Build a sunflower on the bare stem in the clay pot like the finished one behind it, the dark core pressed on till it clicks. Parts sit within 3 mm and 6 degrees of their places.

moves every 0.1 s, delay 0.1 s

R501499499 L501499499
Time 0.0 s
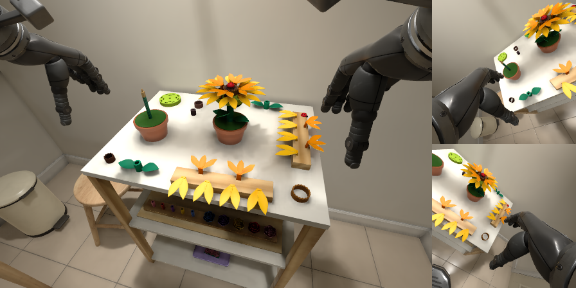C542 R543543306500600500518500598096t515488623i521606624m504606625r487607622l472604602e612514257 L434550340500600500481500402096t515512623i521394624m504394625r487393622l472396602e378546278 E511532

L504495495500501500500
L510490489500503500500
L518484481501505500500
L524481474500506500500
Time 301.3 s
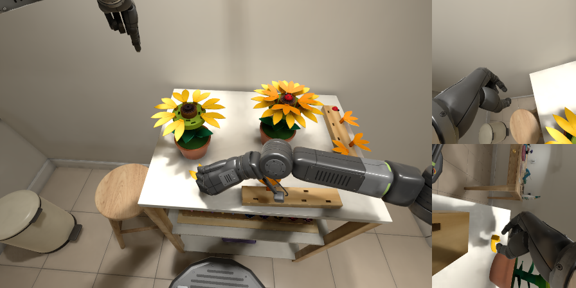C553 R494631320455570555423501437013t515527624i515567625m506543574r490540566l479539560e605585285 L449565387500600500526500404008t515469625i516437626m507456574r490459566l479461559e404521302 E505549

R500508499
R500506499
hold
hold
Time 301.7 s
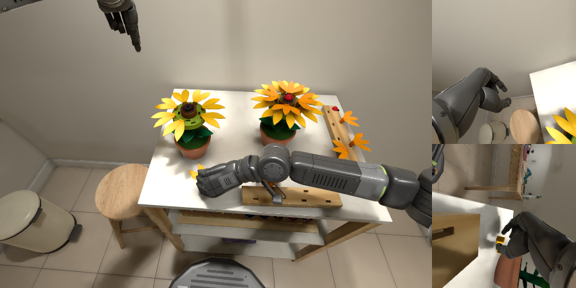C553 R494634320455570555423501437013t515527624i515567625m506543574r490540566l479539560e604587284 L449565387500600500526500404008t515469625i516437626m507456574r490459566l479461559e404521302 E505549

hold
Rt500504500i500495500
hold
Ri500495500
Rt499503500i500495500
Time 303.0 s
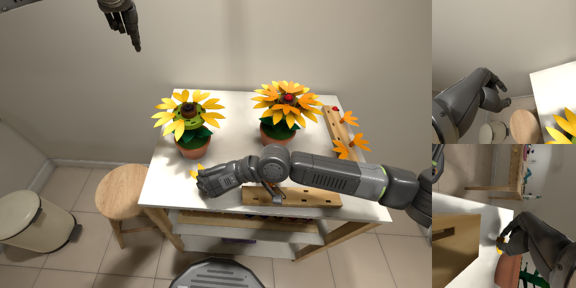C553 R494634320455570555423501437003t515532625i516557626m506543573r490540565l479539558e604587284 L449565387500600500526500404008t515469625i516437626m507456574r490459566l479461559e404521302 E505549

Rt501504499m500500498
Ri500496499
hold
hold
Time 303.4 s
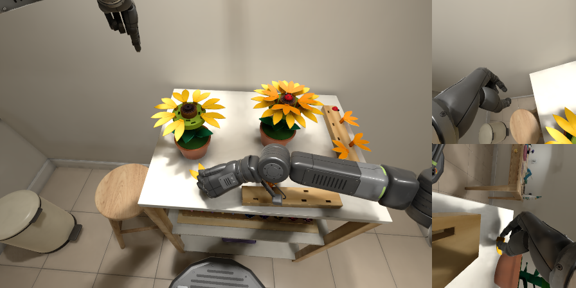C553 R494634320455570555423501437002t515533624i516557626m506544571r490540563l478539557e604587284 L449565387500600500526500404008t515469625i516437626m507456574r490459566l479461559e404521302 E505549

R500497499
R500494499
R501490499
R502488499500501500500
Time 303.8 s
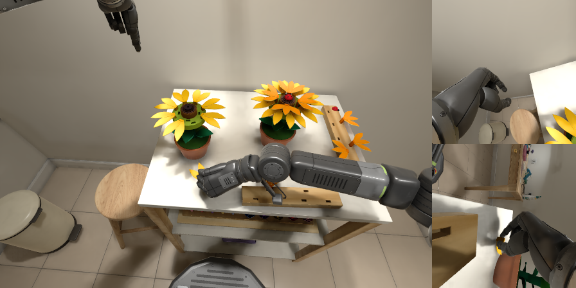C553 R494633320455570555423501437002t515533624i516556626m506543570r490540563l478539557e604586285 L449565387500600500526500404008t515469625i516437626m507456574r490459566l479461559e404521302 E505549

R504486494501506501500
R506484488502512501500
R506483484501517500500
R506482485498519500500
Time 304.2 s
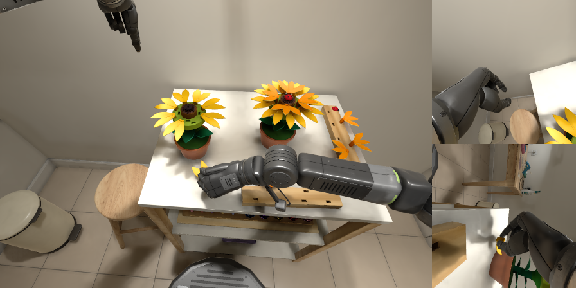C553 R496627318461569561416501445002t515533624i516556626m506543570r490540563l478539557e607586283 L449565387500600500526500404008t515469625i516437626m507456574r490459566l479461559e404521302 E505549

R504484488496520499500
R503486490494520498500
R502487492493520498500
R502488494492520498500
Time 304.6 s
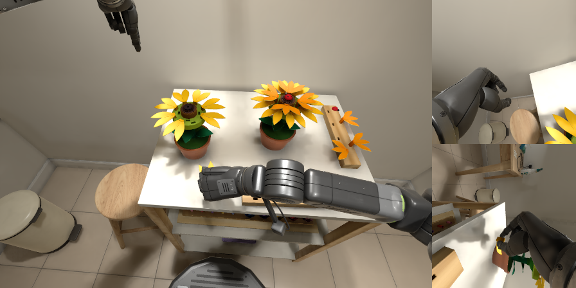C553 R498622313480574564405500470001t515533624i516556626m506543570r490540563l478539557e606594278 L449565387500600500526500404008t515469625i516437626m507456574r490459566l479461559e404521302 E505549

R501490495491519498500
R500491495491518499500
R500492495490518499500
R499493496489517500500
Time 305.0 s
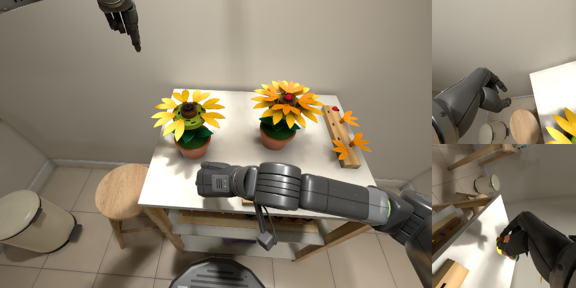C553 R499618311498582557400500496001t515533624i516556626m506543570r490540563l478539557e599599279 L449565387500600500526500404008t515469625i516437626m507456574r490459566l479461559e404521302 E505549

R499493498489517501500
R500494498489517501500
R500494499489517502500
R500495499488517503500
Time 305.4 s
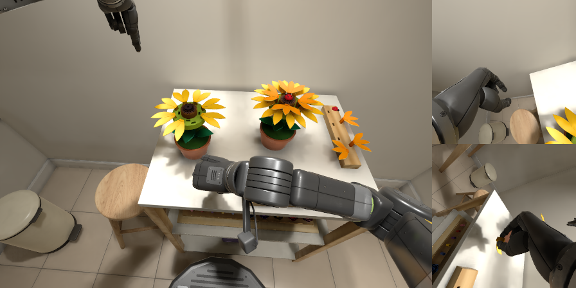C553 R499616310509590543402500520001t515533624i516556626m506543570r490540563l478539557e591602282 L449565387500600500526500404008t515469625i516437625m507456574r490459566l479461559e404521302 E505549

R500495499488517504500
R500496499488516504500
R500496500489516505500
R500496500489516506500
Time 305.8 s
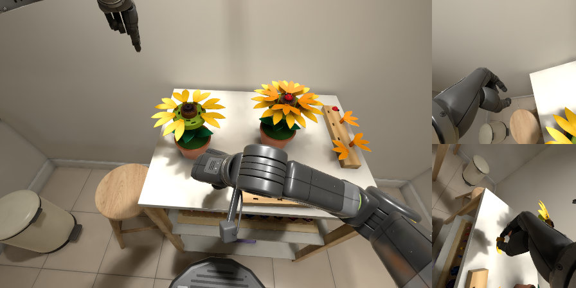C553 R499615310512596524410500543001t515533624i516556626m506543570r490540563l478539557e585604284 L449565387500600500526500404008t515469625i516437625m507456574r490459566l479461559e404521302 E505549

R500497500489516507500
R500497501489515507500
R500497501489515508500
R500498501490514508500
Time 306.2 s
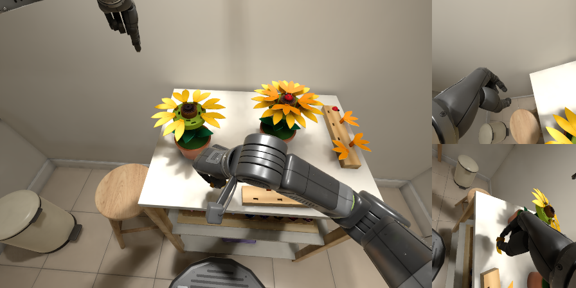C553 R498614309505600506421500561001t515533624i516556626m506543570r490540563l478539557e581607282 L449565387500600500526500404008t515469625i516437626m507456574r490459566l479461559e404521302 E505549

R500499500494510506500
hold
hold
hold
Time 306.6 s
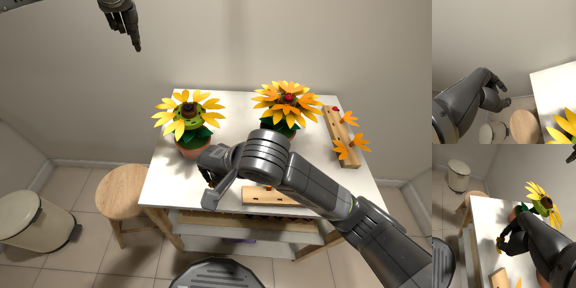C553 R498614309499600499429500570001t515533624i516556626m506543570r490540563l478539557e580609280 L449565387500600500526500404008t515469625i516437626m507456574r490459566l479461559e404521302 E505549

R501499500496505504500
R501499501493511508500
R501499501491515511500
R500499501491515512500
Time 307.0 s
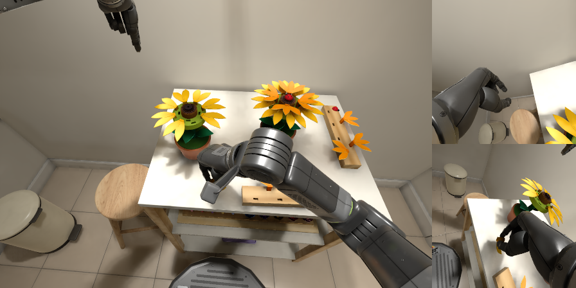C553 R498614310491599493436500577001t515533624i516556626m506543570r490540563l478539557e580611279 L449565387500600500526500404008t515469625i516437626m507456574r490459566l479461559e404521302 E505549

R500500501492515512500
R500501501493514512500
R500501501493514513500
R500501501493514514500
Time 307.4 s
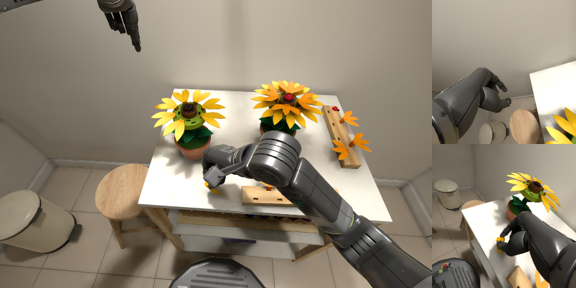C553 R497614310472595485453500588001t515533624i516556626m506543570r490540563l478539557e579616272 L449565387500600500526500404008t515469625i516437625m507456574r490459566l479461559e404521302 E505549

R500502501494514515500
R499502501495513515500
R499503501496513515500
R498503502496513516500
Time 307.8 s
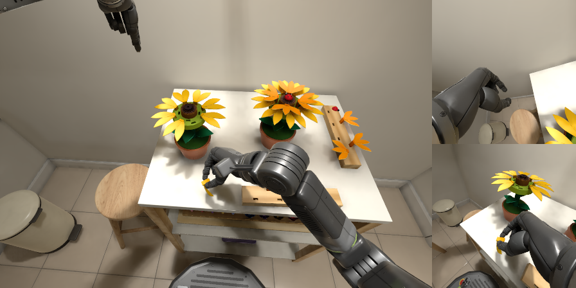C553 R495615311450585485471500596001t515533624i516556626m506543570r490540563l478539557e579622262 L449565387500600500526500404008t515469625i516437626m507456574r490459566l479461559e404521302 E505549

R498504502497512516500
R498505503497512517500
R497506503498511517500
R496507503498511518500
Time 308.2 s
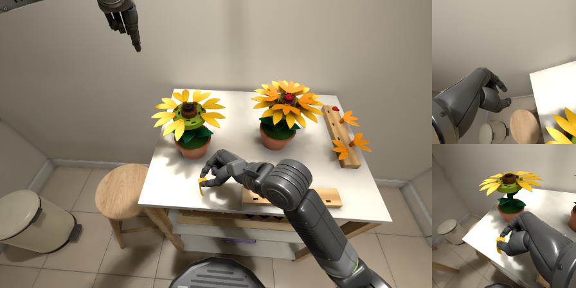C553 R493616313430571491488500599001t515533624i516556626m506543570r490540563l478539557e577627249 L449565387500600500526500404008t515469625i516437626m507456574r490459566l479461559e404521302 E505549

R495508504499509519500
R494509505500507519500
R494510506500504516500
R494510506500502513500t499503499r500501499
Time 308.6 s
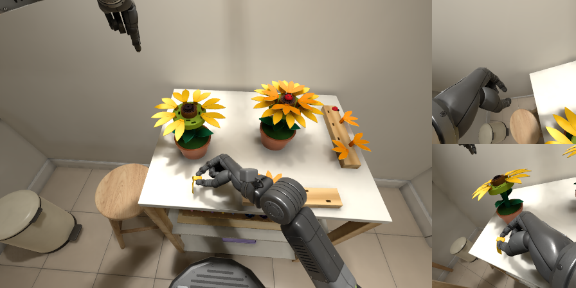C553 R490619315414551499499500600001t515533624i516556626m506543570r490540563l478539557e575630235 L449565387500600500526500404008t515469625i516437626m507456574r490459566l479461559e404521302 E505549

R496508506500499510500
R497506505500498507500
R499503503500499504500
hold
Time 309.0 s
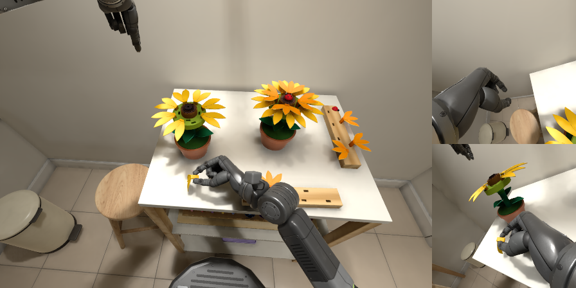C553 R488622318408539498498500600001t514534624i516556626m506543570r490541562l478539557e575630233 L449565387500600500526500404008t515469625i516437626m507456574r490459566l479461559e404521302 E505549

hold
hold
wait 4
Rt501503499
hold
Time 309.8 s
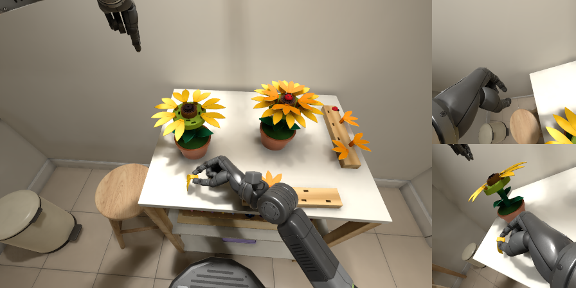C553 R488622318408539498498500600001t514534624i516556626m506543570r490541562l478539557e576630233 L449565387500600500526500404008t515469625i516437626m507456574r490459566l479461559e404521302 E505549

hold
R506503499
R512506500
R515507500500500495500
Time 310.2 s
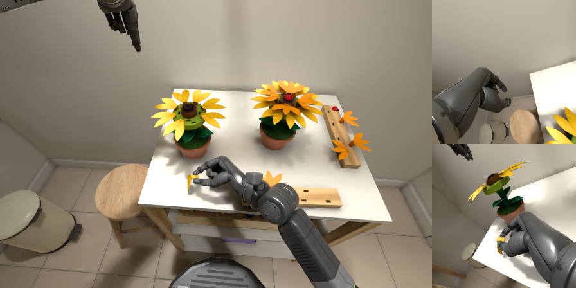C553 R489623318408539498498500600001t514534624i516556626m506543570r490541562l478539557e576630233 L449565387500600500526500404008t515469625i516437626m507456574r490459566l479461559e404521302 E505549

R514504500501500490500
R512502499501500487500
R511503500500500487500
R510503500500500487500
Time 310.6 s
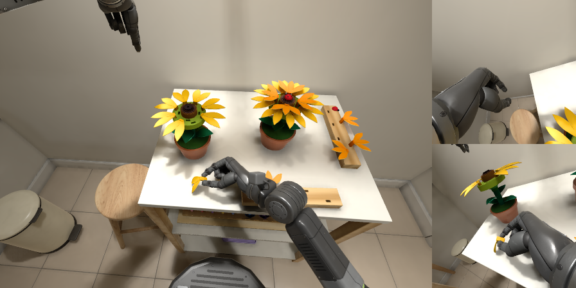C553 R495626318414551499498500600001t515534624i516556626m506543570r490541562l478539557e580629233 L449565387500600500526500404008t515469625i516437626m507456574r490459566l479461559e404521302 E505549

R509504500500500487500
R507505499500500487500
R506505499500500486500
R505506499500500486500
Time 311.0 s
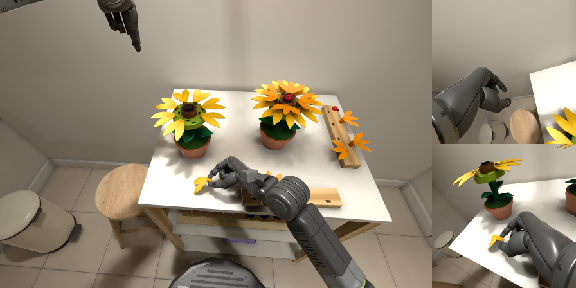C553 R498629318425566499498500600001t515534624i516556626m506543570r490541562l478539557e580628236 L449565387500600500526500404008t515469625i516437626m507456574r490459566l479461559e404521302 E505549

R504506499501499487500
R504506500501499487500
R503507499500500487500
R502506499500500487500
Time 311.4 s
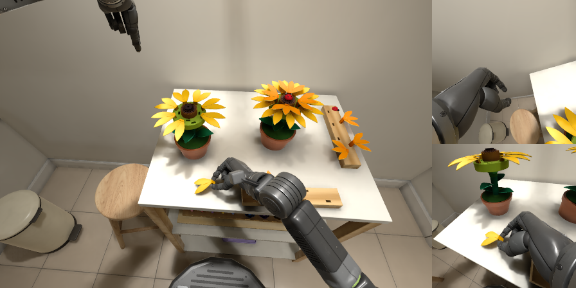C553 R500632318438579499498500600001t515534624i516556626m506543570r490541562l478539557e580628240 L449565387500600500526500404008t515469625i516437626m507456574r490459566l479461559e404521302 E505549

R501506499500500488500
R500503500501500492500
R500501499
R501499499500500499500
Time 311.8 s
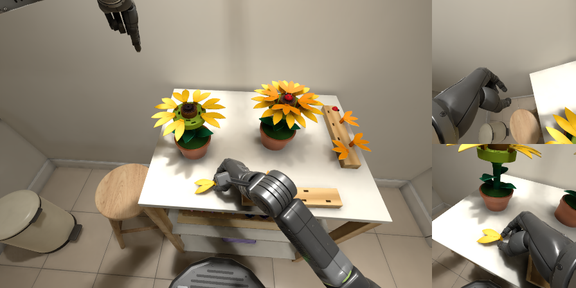C553 R501634318450586499498500600001t515534624i516556626m506543570r490541562l478539557e577628244 L449565387500600500526500404008t515469625i516437626m507456574r490459566l479461559e404521302 E505549

R501499499
hold
Rt502503500
hold
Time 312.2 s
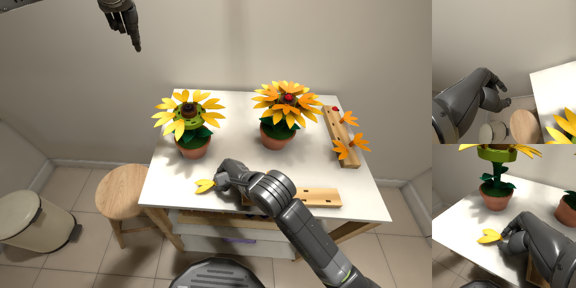C553 R501634318450587499498500600001t515534624i516556626m506543570r490541562l478539557e577628244 L449565387500600500526500404008t515469625i516437626m507456574r490459566l479461559e404521302 E505549

hold
hold
Rt500502499i500498499
Rt500501500i500499500
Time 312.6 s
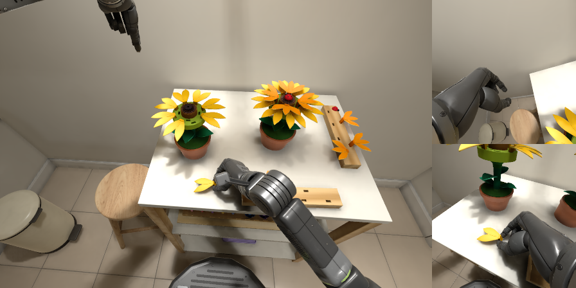C553 R501634318450587499498500600001t516533625i516556626m506543570r490541562l478539557e577628244 L449565387500600500526500404008t515469625i516437626m507456574r490459566l479461559e404521302 E505549

Rt500499500i500501500
Rt500499500i500501500
Rt500498500i500502500
Rt500497500i499503500
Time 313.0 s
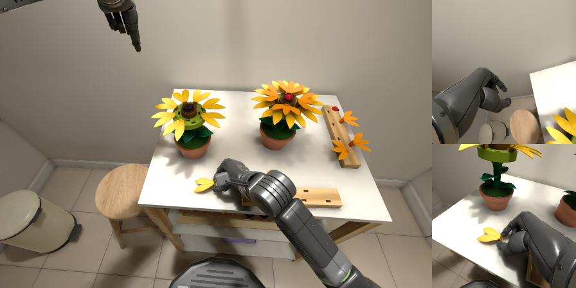C553 R501634318450587499498500600003t516532625i516557626m506543570r490541562l478539557e577628244 L449565387500600500526500404008t515469625i516437626m507456574r490459566l479461559e404521302 E505549

Rt500495500i499507500m500500501r500500501
Rt500494500i499509500m500500502r500500502l500500501
Rt500497500m500500502l500500502
Rm500500502r500500502
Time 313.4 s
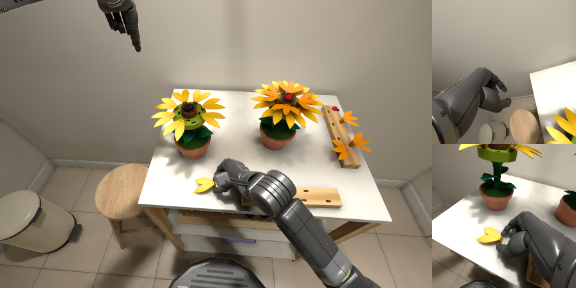C553 R501634318450587499498500600013t515526625i515564626m506544572r490541564l478539558e577628244 L449565387500600500526500404008t515469625i516437626m507456574r490459566l479461559e404521302 E505549

Rm500500502
Rr500499501l501500501
Rr500499501
R501497499
R500494499500500499500
R499491499501499493500
